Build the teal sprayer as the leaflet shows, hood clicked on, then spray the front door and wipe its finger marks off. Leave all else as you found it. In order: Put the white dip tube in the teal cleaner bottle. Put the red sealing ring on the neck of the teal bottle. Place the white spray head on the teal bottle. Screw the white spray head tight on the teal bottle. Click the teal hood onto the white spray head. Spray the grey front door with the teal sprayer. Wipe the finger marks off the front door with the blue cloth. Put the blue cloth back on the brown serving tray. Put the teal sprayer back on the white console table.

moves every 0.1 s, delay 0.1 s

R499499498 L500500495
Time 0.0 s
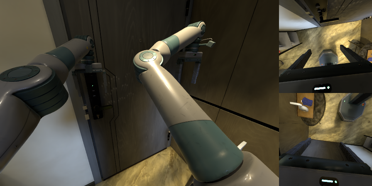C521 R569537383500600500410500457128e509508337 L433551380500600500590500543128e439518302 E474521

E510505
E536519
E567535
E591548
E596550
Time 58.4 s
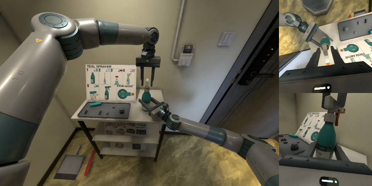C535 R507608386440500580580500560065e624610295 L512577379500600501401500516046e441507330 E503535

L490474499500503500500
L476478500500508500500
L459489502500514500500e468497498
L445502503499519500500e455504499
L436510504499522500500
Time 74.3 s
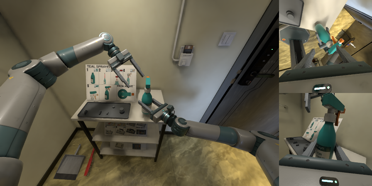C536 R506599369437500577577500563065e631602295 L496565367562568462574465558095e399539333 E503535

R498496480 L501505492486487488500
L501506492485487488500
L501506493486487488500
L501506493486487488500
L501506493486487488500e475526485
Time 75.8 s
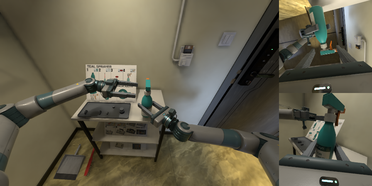C535 R506598363435500576576500565065e632602294 L497574360600502491509497600095e366577310 E503535

hold
hold
hold
hold
hold
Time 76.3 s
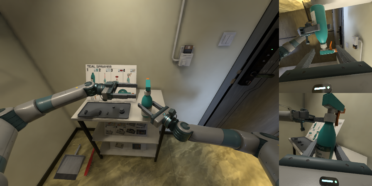C535 R506598363435500576576500565065e632602294 L497574360600500494506500600095e365578308 E503535

L501499499
L502499499
hold
hold
hold
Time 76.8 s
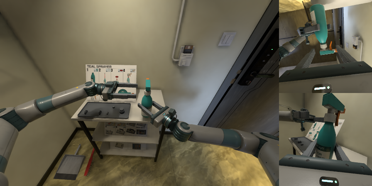C535 R506598363435500576576501565065e632602294 L497574360600500493507500600095e365578309 E503535

E500498
E497483
E493458
E489438
E489437
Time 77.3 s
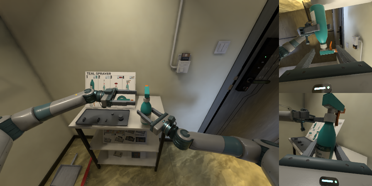C528 R503601362434500575575501566065e631605296 L494577359600500496504500600095e363581305 E501528

E493456
hold
hold
hold
hold
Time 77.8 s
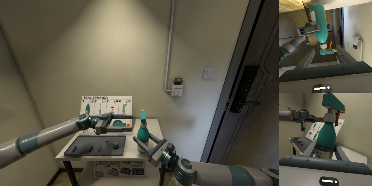C519 R500605362432500573573501568065e629608298 L491581358600500498502500600095e362585301 E500519

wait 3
B500497500
B500493500
B500489500
B501484500
B501479500
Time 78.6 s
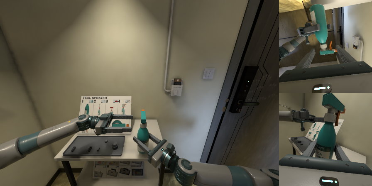C519 R500605362432500573573500568065e630608299 L491581358600500498502500600095e363585301 E500519

B501475500
B501471500
B501466500
B501462500
B502459500
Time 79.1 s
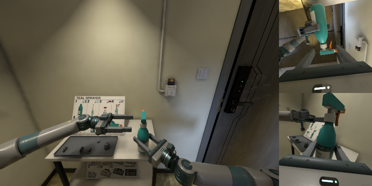C519 R500605362432500573573500568065e630608298 L491581358600500498502500600095e362585301 E500519

B502455500
B502451500
B502447500
L502499498 B502444500
B502442500
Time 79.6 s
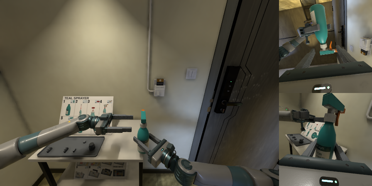C519 R500605362432500573573500568065e633608299 L491581358600500498502500600095e365585301 E500519

B502439499
B502436499
B502433500
B502431500
B502430500
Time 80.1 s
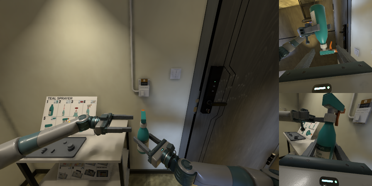C519 R500605362432500573573500568065e633608298 L491581358600500498502500600095e366585301 E500519

B503428500
B503427500
B503426500
B502425500
B502424500
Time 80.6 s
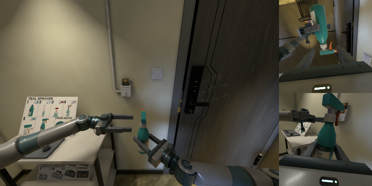C519 R500605362432500573573500568065e633608298 L491581358600500498502500600095e366585301 E500519

B503424499
B503424499
B503424500
B503425500
B503426500
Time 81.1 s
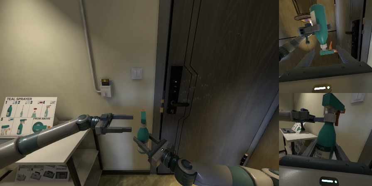C519 R500605362432500573573501568065e629608298 L491581358600500498502500600095e361585301 E500519

B502427500
B502428500
B502430500
B503432500
B503435500
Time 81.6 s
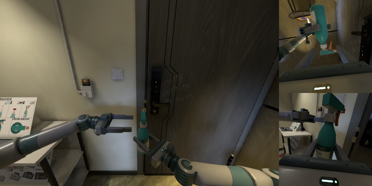C519 R499605362432500573573501568065e629608298 L491581358600501498502500600095e361585301 E500519

B502437500
B502440500
B502443500
B502446499
B502449499
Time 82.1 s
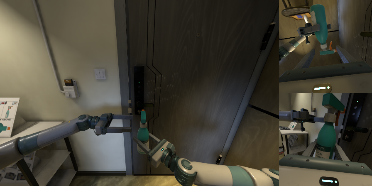C519 R499605362432500573573501568065e629608299 L491581358600501498502500600095e361585301 E500519

B502452500
B501456500
B501460500
B501464500
B501468500
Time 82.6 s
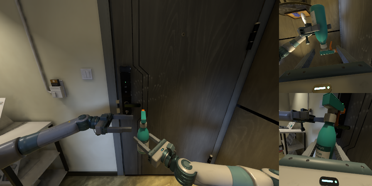C519 R499605362432500573573501568065e629608298 L491581358600501498502500600095e361585301 E500519

B501472500
B501477500
B501481500
B501486500
B500490500
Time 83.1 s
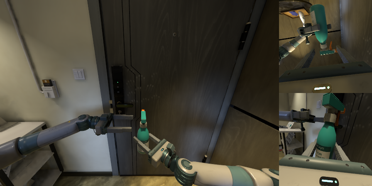C519 R499605362432500573573501568065e629608298 L491581358600501498502500600095e361585301 E500519

hold
hold
hold
hold
hold
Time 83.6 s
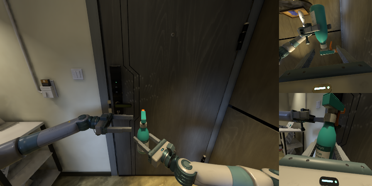C519 R500605362432500573573500568065e629608298 L491581358600500498502500600095e362585301 E500519

hold
hold
hold
R500489501 L504486502
R500480504 L507472506
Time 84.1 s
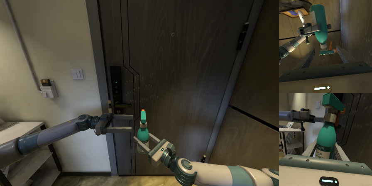C519 R500605362432500573573501568065e629608298 L491581358600500498502500600095e362585301 E500519

R500471506e501473515 L511459510
R500468507e501465518 L514455511500499500500
R500467508e501459519 L518461509
R500467508501499500500e502453518 L521471506
R499471507e501453516 L524483502
